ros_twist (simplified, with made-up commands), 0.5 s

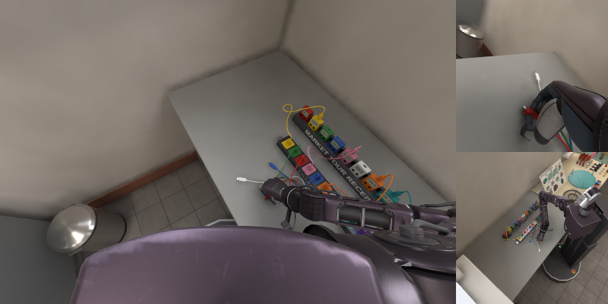R 266 -137 797, 2 2 -100, 73 68 3, 4, tips 15 24 90, 16 45 91, 5 36 62, -8 34 55, -18 33 50. Base. Head 0 63. Camera 113 -3 1434, 45 0 -89, 0 -100 0

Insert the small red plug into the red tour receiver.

twist: {linear: {x: 0.000, y: 0.000, z: 0.016}, angular: {x: 0.00, y: 0.00, z: 0.00}}
gripper: {position: 0.000}
thumb: {thumb_x: 0.000, thumb_y: 0.018, thumb_z: -0.004}
index: {index_x: 0.002, index_y: -0.011, index_z: -0.007}
middle: {middle_x: 0.000, middle_y: 0.000, middle_z: -0.009}
ring: {ring_x: 0.000, ring_y: 0.000, ring_z: -0.005}
little: {little_x: 0.000, little_y: 0.000, little_z: -0.004}
cmd_vel: {linear: {x: 0.000, y: 0.000}, angular: {z: 0.000}}
head: {pan: 0.00, tilt: 0.00}
